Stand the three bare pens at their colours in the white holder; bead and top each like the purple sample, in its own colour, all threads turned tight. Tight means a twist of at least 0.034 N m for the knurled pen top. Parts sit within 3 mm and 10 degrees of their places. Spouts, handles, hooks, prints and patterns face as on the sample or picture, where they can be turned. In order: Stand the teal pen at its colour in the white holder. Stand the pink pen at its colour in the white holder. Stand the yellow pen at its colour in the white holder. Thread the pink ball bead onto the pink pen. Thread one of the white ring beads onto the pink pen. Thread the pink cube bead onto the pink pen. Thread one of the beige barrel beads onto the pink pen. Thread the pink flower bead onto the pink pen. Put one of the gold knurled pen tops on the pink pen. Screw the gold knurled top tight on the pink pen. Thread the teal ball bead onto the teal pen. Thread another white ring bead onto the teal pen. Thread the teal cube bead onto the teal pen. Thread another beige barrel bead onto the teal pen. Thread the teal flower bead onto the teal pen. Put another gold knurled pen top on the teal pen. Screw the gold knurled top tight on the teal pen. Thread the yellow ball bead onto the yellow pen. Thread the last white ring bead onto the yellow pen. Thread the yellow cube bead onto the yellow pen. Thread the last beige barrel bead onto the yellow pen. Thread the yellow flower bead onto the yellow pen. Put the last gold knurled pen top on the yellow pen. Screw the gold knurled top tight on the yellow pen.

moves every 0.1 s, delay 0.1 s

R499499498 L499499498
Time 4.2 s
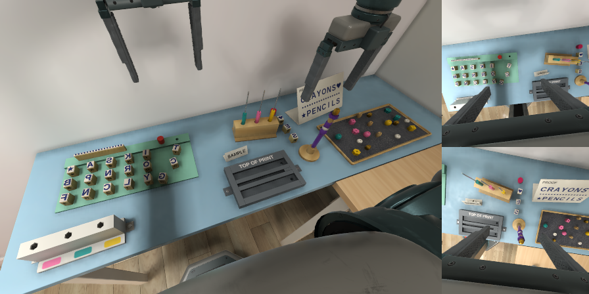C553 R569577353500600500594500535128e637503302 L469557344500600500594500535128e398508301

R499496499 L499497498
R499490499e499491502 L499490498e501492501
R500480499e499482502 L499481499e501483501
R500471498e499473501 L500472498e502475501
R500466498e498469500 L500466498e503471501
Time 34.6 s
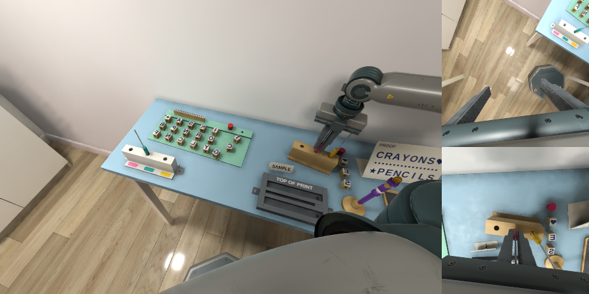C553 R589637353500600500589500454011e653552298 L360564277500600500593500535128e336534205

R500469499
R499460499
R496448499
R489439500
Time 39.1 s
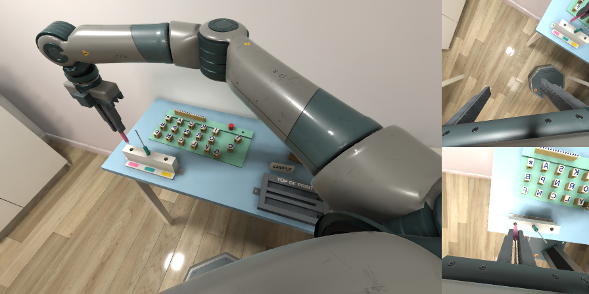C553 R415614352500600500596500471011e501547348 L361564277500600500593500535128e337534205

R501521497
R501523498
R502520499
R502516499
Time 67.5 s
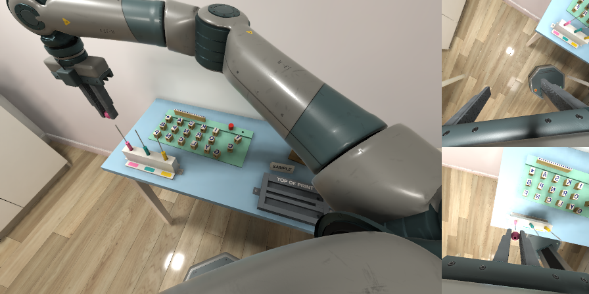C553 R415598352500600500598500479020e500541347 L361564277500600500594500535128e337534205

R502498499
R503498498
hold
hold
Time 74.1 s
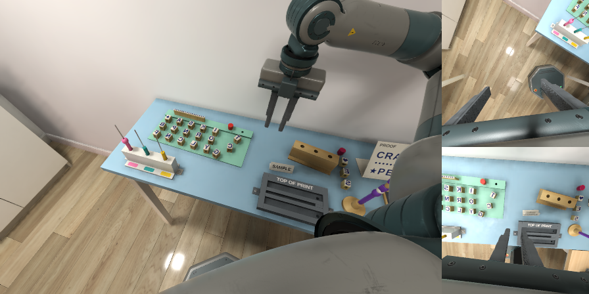C553 R544597340499600500593501462028e628546334 L360564277500600500593500535128e336534204

R589500487500504499500
R589500487500504499500
R588500484500504499500
R586501479500504499500
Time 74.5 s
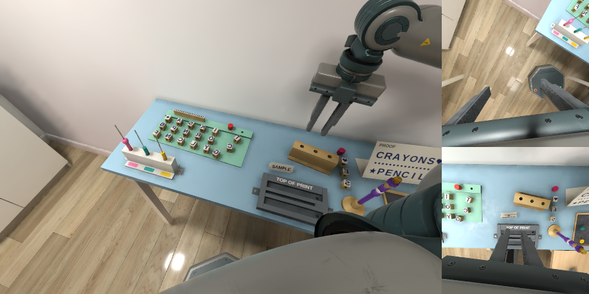C553 R573597336499600500591501458028e650548304 L360564277500600500593500535128e336534205

R583504471500504499500e535505400
R580507464500504499500e526506397
R576513459500504499500e518508396
R573519457500504499500e509509396 Le500500502
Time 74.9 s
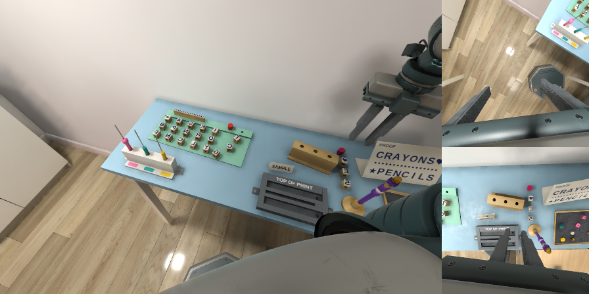C553 R599599327499600500589501454028e660550269 L360564277500600500593500535128e336534205

R571526456e500510399
R568532456500503499500e493510404
R566539456500504499500e487512411
R563544456500504499500e482512422
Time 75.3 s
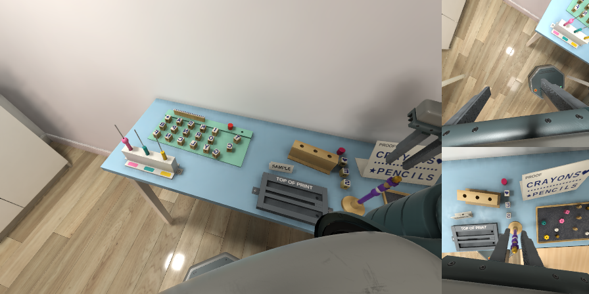C553 R622609313499600500587501451028e660553237 L360564277500600500593500535128e336534206

R561548456500504499500e480513429
R559549457500504499500e478513437 Le500500500
R558551457e478514446
R557550457500503499500e478515454
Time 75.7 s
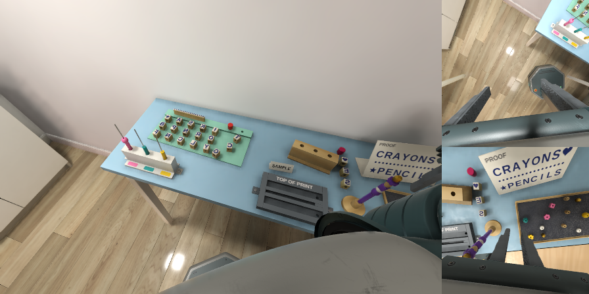C553 R642625300499600500585501447028e653557215 L360563277500600500593500536128e336534206

R553552460e482506464
R546550465500502500500e489486476
R535545473e497472491
R522537483e503471504
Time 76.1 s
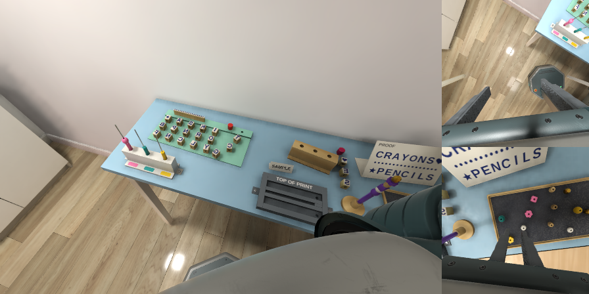C553 R658642288499600500584501445028e648556206 L360564278500600500594500535128e336534206

R511525492e504479506
R504514497e503488506
hold
R500501499500500499500
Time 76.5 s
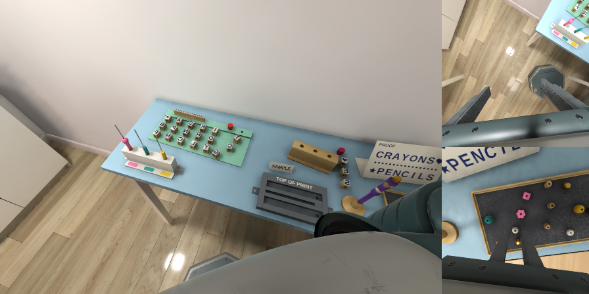C553 R661649286499600500584500445028e650550208 L360564277500600500593500535128e336534206

hold
R500499500
R500500500
R500505501e502499504
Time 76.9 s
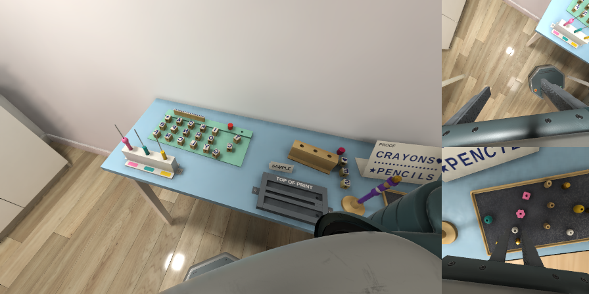C553 R661649286500600500584500445028e650550208 L360563277500600500593500535128e336534206

R500511501e504496508
R500516500e506489513
R500518499e507485515
R500515499e506486514
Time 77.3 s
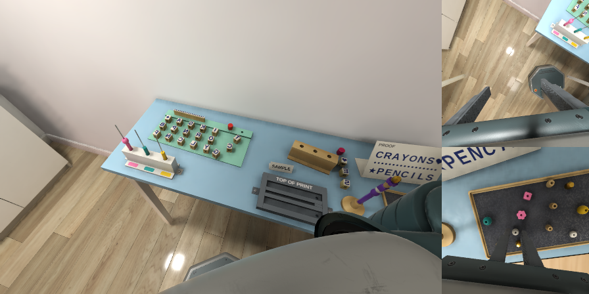C553 R661654286500600500584500445028e651548211 L360564277500600500594500535128e336534206

R500511499e505488512
R500506499
hold
hold
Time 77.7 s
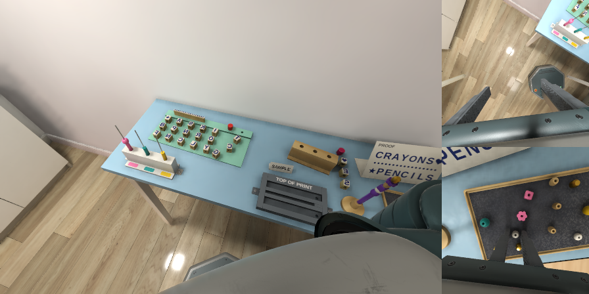C553 R661657286500600500584500445028e653545214 L360564277500600500594500535128e336535206

R500500499
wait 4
R499500500
hold
hold
hold
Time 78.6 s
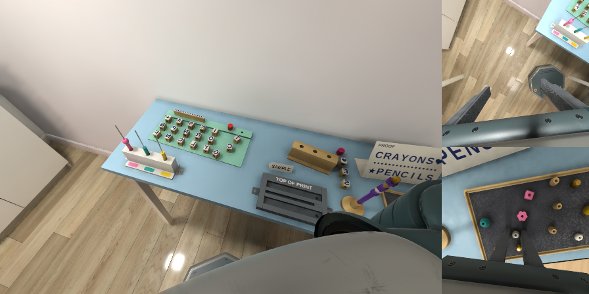C553 R660657286500600500584500445028e653545214 L360564277500600500593500535128e336535206

R500500499500500500486
hold
hold
hold
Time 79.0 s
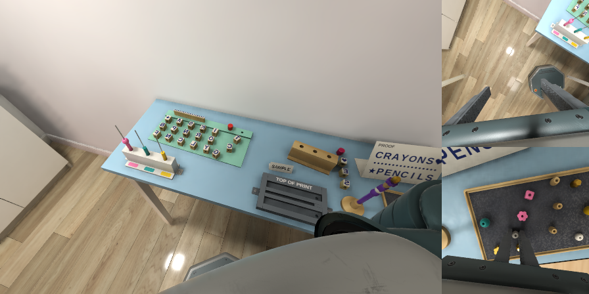C553 R660657286500600500584500445017e653545214 L360564277500600500593500535128e336535206

hold
R500499500500500500495
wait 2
R500490499e500486503
R499478500e499472504
R492462505
R482450512
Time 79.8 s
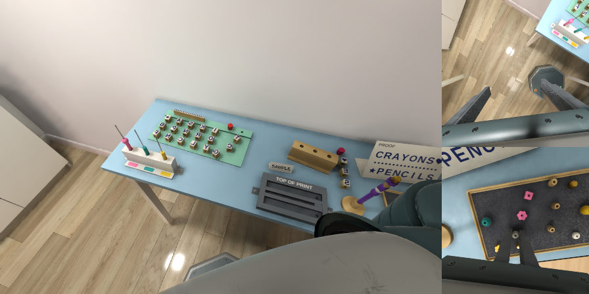C553 R660653286500600500584500445017e652541215 L360564277500600500593500536128e336534206

R468445522
R457444530500498500500e501476513
R448446537e505482521
R444448540500497501500e508488528
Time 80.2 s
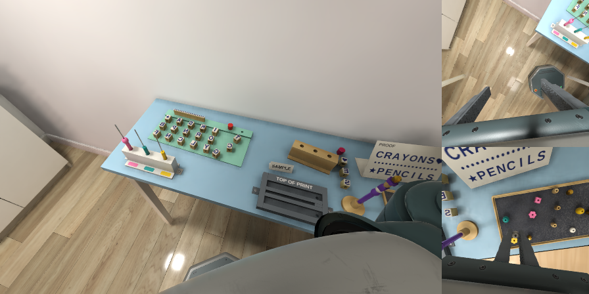C553 R648633295501600500584499446017e652529219 L360564277500600500593500535128e336534206

R443449540500497501500
R442450540500496501500
R441450540500496501500
R440452540500496501500
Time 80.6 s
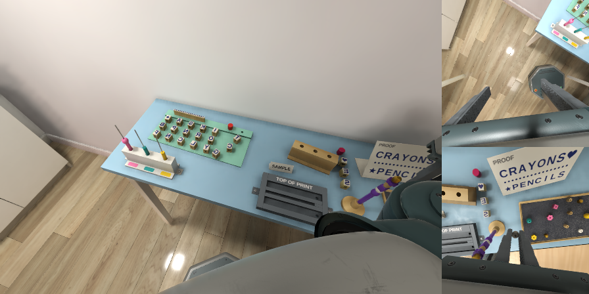C553 R629616309501600500586499449017e655525232 L360564277500600500594500535128e336534206

R438455540500497501500e512506564
R435459540500497501500e512516574
R432465541501496501500e509527586
R430471541501496501500e503534598
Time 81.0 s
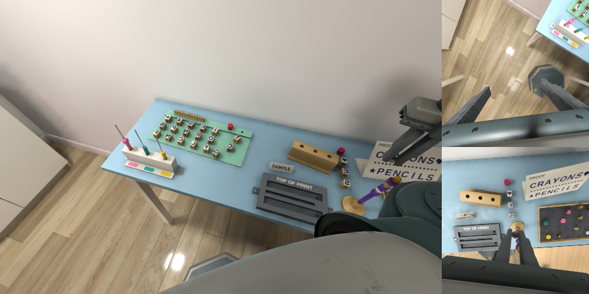C553 R608602322501600500588499453017e659529255 L360564277500600500593500535128e336534206

R428478540500496501500e495541608
R427483538500497501500
R424489532500497501500
R422494526500497501500
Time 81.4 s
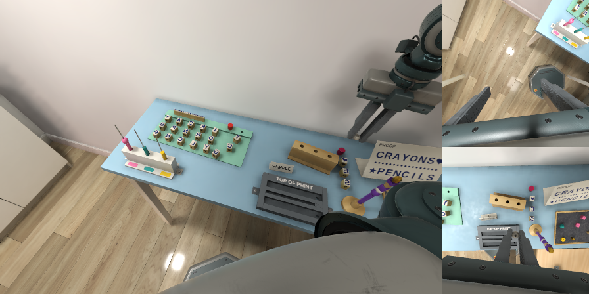C553 R588596333501600500590499456017e658538281 L360564277500600500593500535128e336534205

R418497519500497501500e445552612
R416498513500497501500e433541605
R414499510501496500500e426521596
R413499509501496500500e426498583
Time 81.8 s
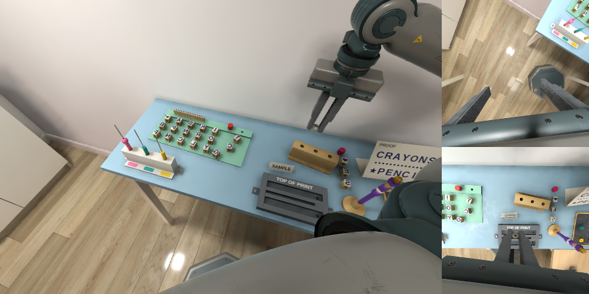C553 R558596339500600499591500459017e636557325 L360564277500600500594500535128e336534205

R413499508501496500500e425480572
R414498508500497501500e425470561 Le500500502
R415499508500497501500e424469552
R415499509500497501500e420476546
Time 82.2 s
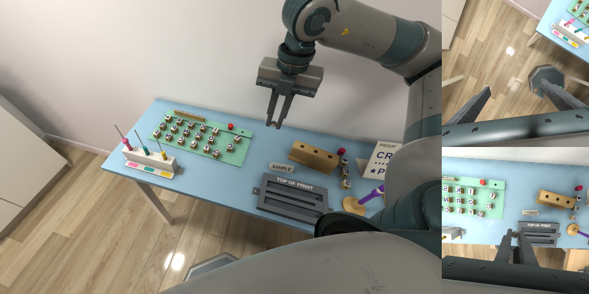C553 R529596342501600500593499463017e611550347 L360564277500600500593500535128e336534205

R415499509501496501500e416483540
R414499509501496501500e417481533
R414500509501496501500e416483526
R414500509500497502500
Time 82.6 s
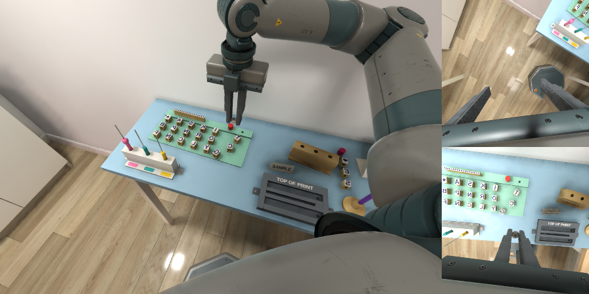C553 R501596345502600500594498467017e583543359 L360564277500600500593500535128e337534205

R415500509500497502500
R415499510500497502500
R415500510501496502500
R415500510501496502500
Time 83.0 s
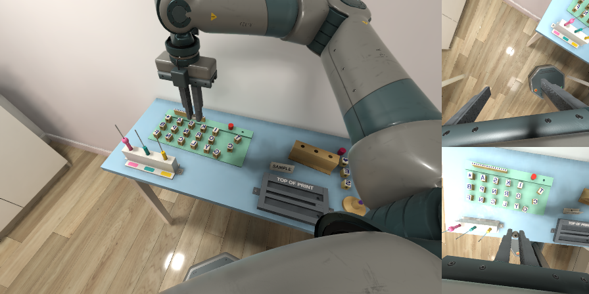C553 R473595348501600500596499470017e555541362 L360564277500600500593500535128e337534205

R415500510501496502500
R415500510500496501500
R415500509
R415500508501497501500
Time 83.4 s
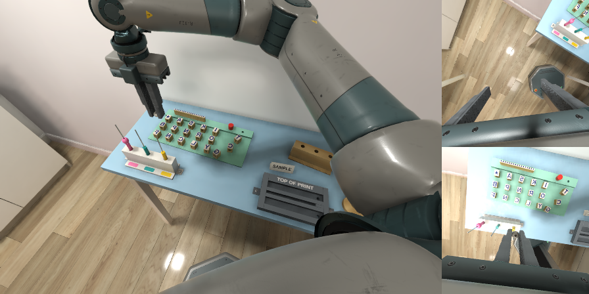C553 R445595351502600499597498475017e528540359 L360564277500600500593500535128e337534205

R421501504501497502500
R429503501501497502500
R446506498501497502500
R463509498
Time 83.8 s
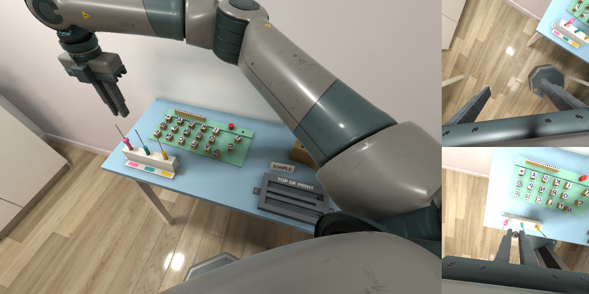C553 R423596351502600500597498477017e509539352 L361564277500600500593500535128e337534205

R481508500
R492505501
hold
hold
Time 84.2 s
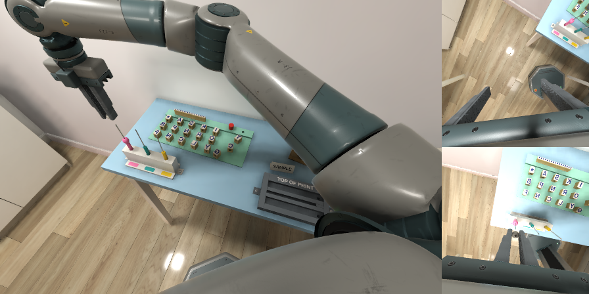C553 R415598351500600500598500479017e500541347 L361563277500600500594500535128e337534205

hold
R502499499
hold
R503502499
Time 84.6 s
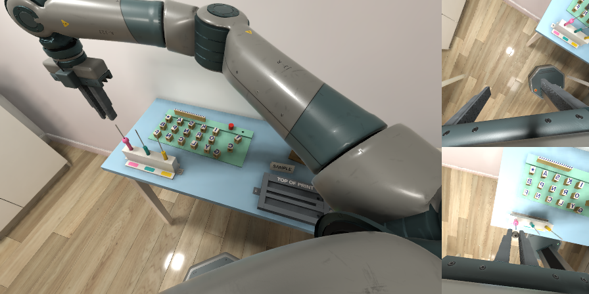C553 R415598351500600500598500479017e500541347 L361564277500600500593500535128e337534205

R503510500
R503518500
R503521499
R502519499
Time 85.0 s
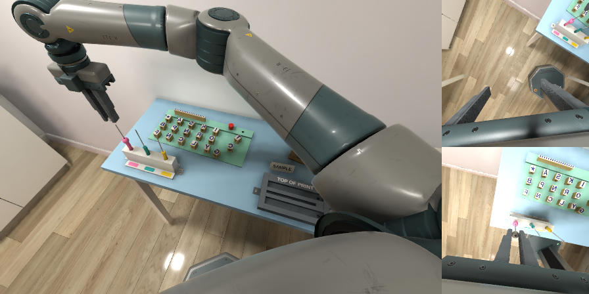C553 R415603351500600500598500479017e500543348 L361564277500600500593500535128e337534205

R502514499
R502509499
hold
hold
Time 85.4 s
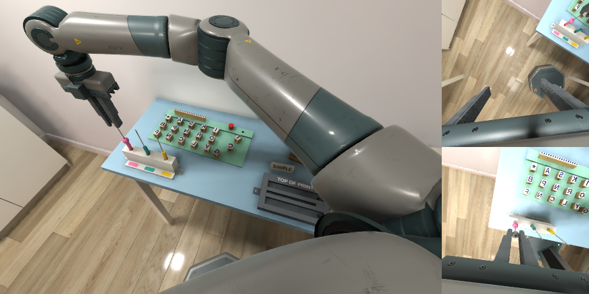C553 R415607351500600500598500479017e501546348 L361564277500600500593500535128e337534205

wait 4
R502499499
R503498499
hold
hold
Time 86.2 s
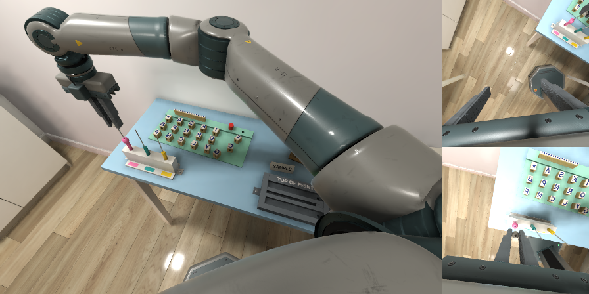C553 R416607351500600500598500479017e501546348 L361564277500600500593500535128e337534205

hold
R501507499
R501515499
R501523499
R501526499
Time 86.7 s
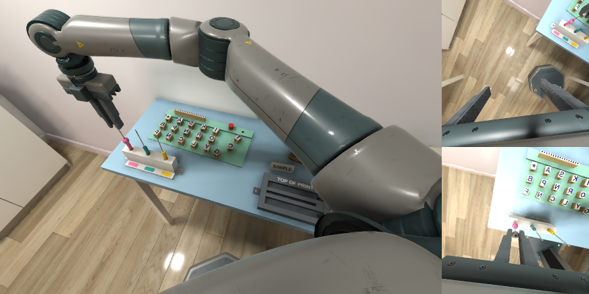C553 R416609351500600500598500479017e501547348 L361564277500600500593500535128e337534205

R501528500
R501529499
R501524499
R501518499
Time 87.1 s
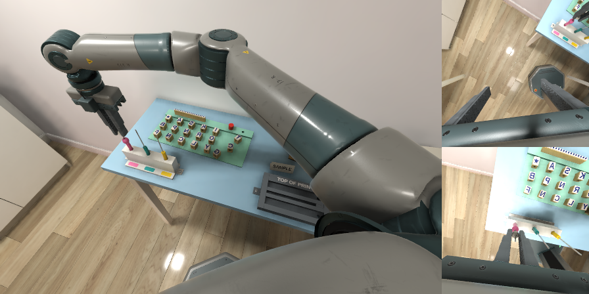C553 R415618351500600500598500479017e501552348 L361564277500600500593500535128e337534205

hold
R502505499
hold
R502500499
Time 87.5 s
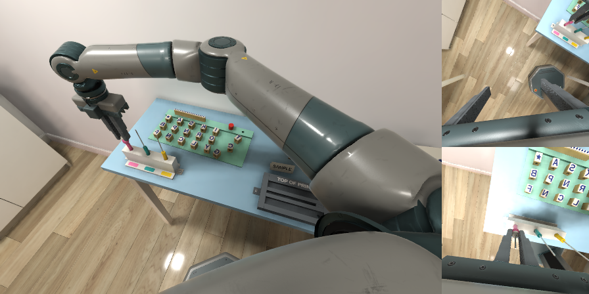C553 R415623351500600500598500479017e501555348 L361564277500600500593500535128e337534205

hold
hold
R501499499500500500511
hold
hold
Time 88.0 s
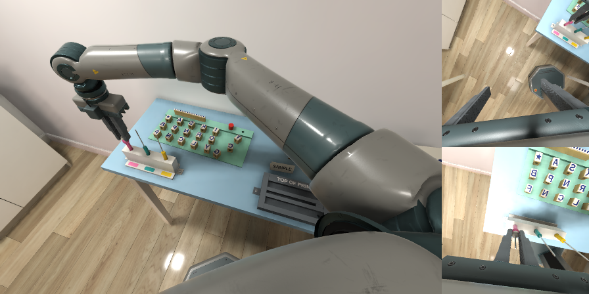C553 R415624351500600500598500479028e501555348 L361564277500600500593500535128e337534205

hold
R502493500
R502483500
R502467500
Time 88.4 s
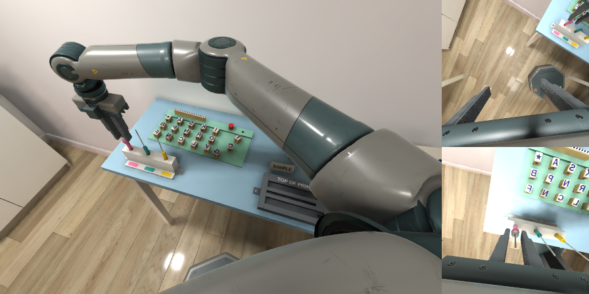C553 R415622351500600500598500479028e501554348 L361564277500600500593500535128e337534205

R501449499
R511439498
R528436497
R551449496500501500500
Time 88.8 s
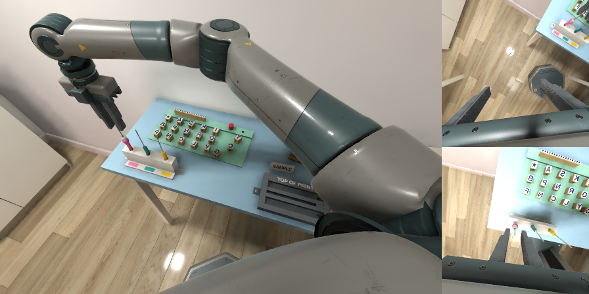C553 R418605351500600501598500479028e504544349 L361564277500600500593500535128e338534205

R571467495499502500500
R583485492499503500500
R589494490499504500500
R590499488499505499500
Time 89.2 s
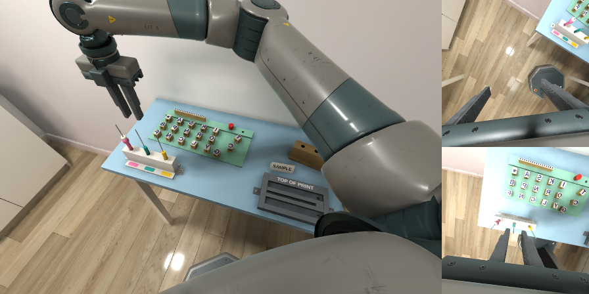C553 R441596349499600501597501476028e526540358 L361563277500600500594500535128e337534205

R591500486499505499500
R590500486499505499500
R591500486499505499500
R591501487499506499500e583501498
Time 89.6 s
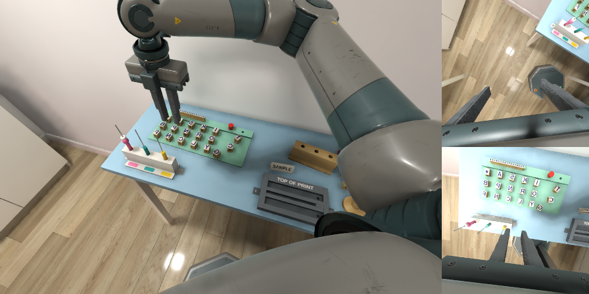C553 R470596346499600501596501471028e553542362 L360564277500600500593500535128e337534205

R591501487499506499500
R591501486499505499500
R591500486499505499500
R591500486499505499500
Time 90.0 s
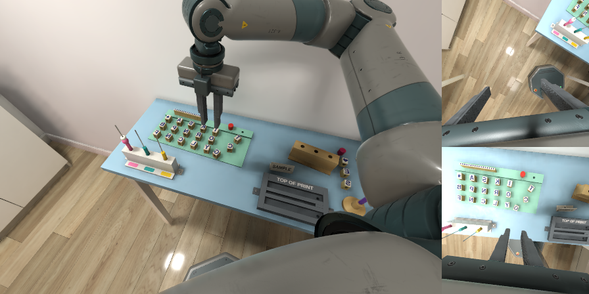C553 R495597342499600501594501466028e574542361 L360564277500600500594500535128e337534204

R590500486499506499500
R590501486499506499500e589504457
R591501486499505499500e591504447
R591501486499505499500
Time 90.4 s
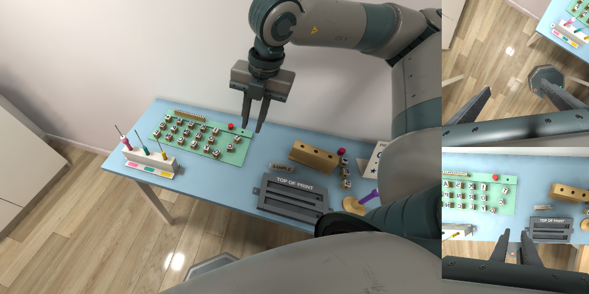C553 R528597338499600501591501459028e611544346 L360564277500600500593500535128e337535204

R591500486499505499500
R590500486500506499500
R590500486500506499500
R589500486500505499500
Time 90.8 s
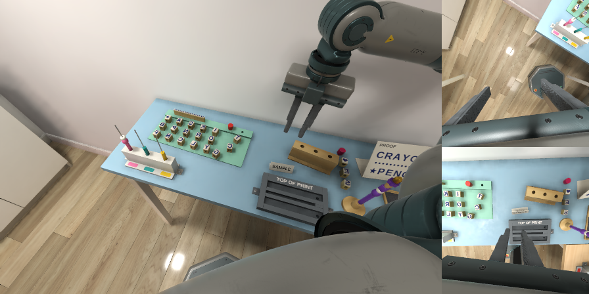C553 R557597335499600501589501454028e639547321 L360564277500600500593500535128e336535205

R589500486499505499500
R589500486499505499500
R589500485500506499500e536507401
R588502483500506499500e527509403
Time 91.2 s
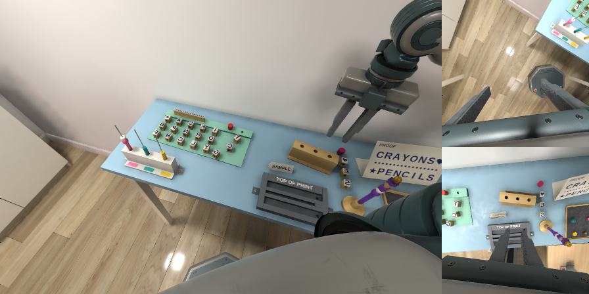C553 R586597331499600500586500449028e656548287 L360564277500600500593500535128e336535205

R586505479500505499500e517509405
R585511476500505499500e509498406
R583517474500505499500
R582524474500506499500
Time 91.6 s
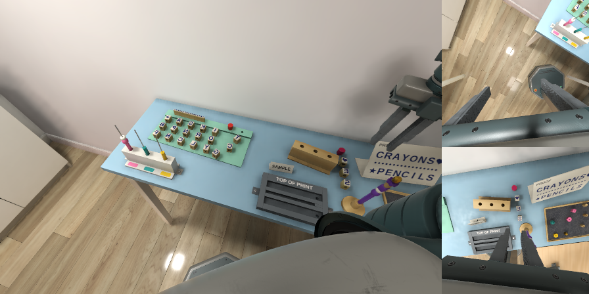C553 R613600324499600500583501444028e661549256 L360564277500600500593500535128e336535205

R580530475501505499500
R577538475501505499500e492505440
R574544476500505499500e491509450 Le500500501
R571549476500505499500e491512460 Le500500501
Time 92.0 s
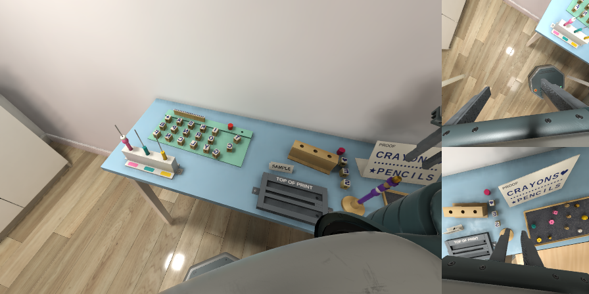C553 R639611317499600500579501439028e659550234 L360564277500600500593500535128e336535206

R569552477500505499500e492512468 Le500500500
R568554477501505498500e492513474
R567555477501504498500e494514482
R563554478500503498500e496515489
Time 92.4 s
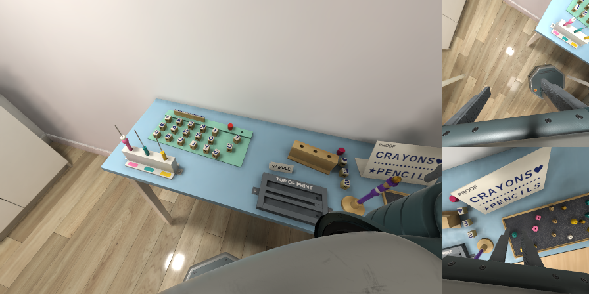C553 R661629309499600500576501435028e656555225 L360565277500600500594500535128e336535206

R555554481500502499500e498517496
R541547486e499518501
R526539492
R512527496
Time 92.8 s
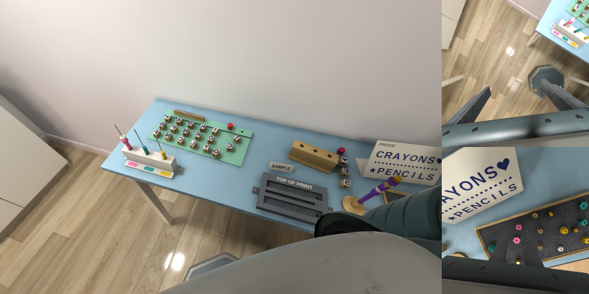C553 R676645304499600500574501433028e656560224 L360563277500600500593500535128e336534206

R504515499
hold
R500501500
hold
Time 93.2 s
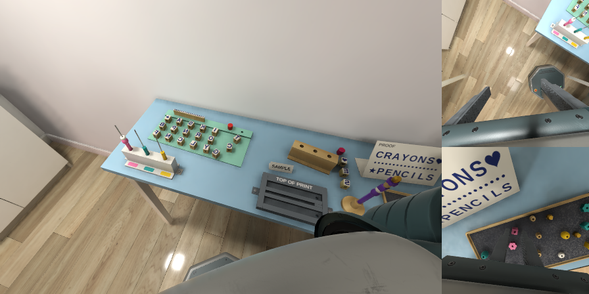C553 R677649304499600500575500433028e656561224 L360564277500600500593500535128e336534206

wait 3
R499500500
hold
hold
R499499499
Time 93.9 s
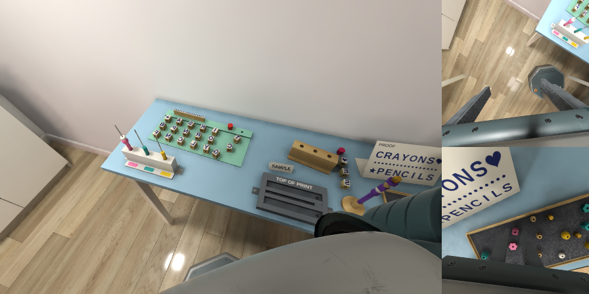C553 R677649304500600500575500433028e656561225 L360564277500600500593500535128e336534206

hold
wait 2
R500505499
R499511498
R499516498
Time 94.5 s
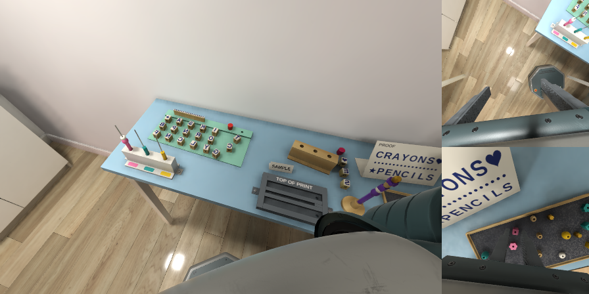C553 R677650304500600500575500433028e656562225 L360564277500600500593500535128e336534206

R500517499
R500514499e500508503
R500511499e499508500
hold
